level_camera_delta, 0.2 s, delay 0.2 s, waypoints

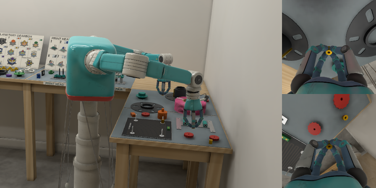R 271 526 1366, 11 99 -3, -12 -2 -99, 9, tips 0 -10 123, 11 0 123, 0 12 123, -11 0 123. L 172 547 1948, 0 100 0, -1 0 -100, 9, tips 0 11 122, 12 0 123, 0 -11 123, -11 0 123. Base. Camera 1471, 2 28 96, 100 -6 0

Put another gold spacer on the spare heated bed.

R413487525500500498491t500515490i476500484m500477484r523500485 L500500500500500499491t500486492i476500484m500523485r524500484 B500500500
